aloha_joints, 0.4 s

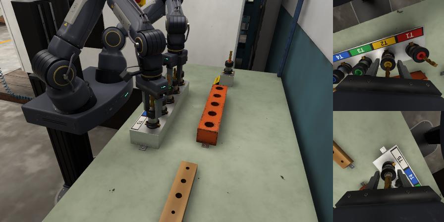R joints -66 58 -86 113 44 62 85, 403 -175 970, 0 -1 -100, -87 50 0, 51. L joints 24 48 67 110 -60 78 -132, 401 90 970, -1 0 -100, 36 93 0, 51. Torso joints 530. Base. Camera 648 -771 1369, -26 81 -53, 95 32 1
[0.419, 0.843, 1.161, 1.913, -1.054, 1.369, -2.309, 0.46, -1.160, 1.014, -1.500, 1.970, 0.773, 1.083, 1.484, 0.46, 0.530, 0.000, 0.000, 0.000]

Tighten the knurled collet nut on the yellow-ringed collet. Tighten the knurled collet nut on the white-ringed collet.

[0.351, 0.744, 1.031, 1.914, -0.967, 1.271, -1.511, 0.46, -1.122, 0.818, -1.329, 1.969, 0.545, 0.953, 0.820, 0.46, 0.529, 0.000, 0.000, 0.000]
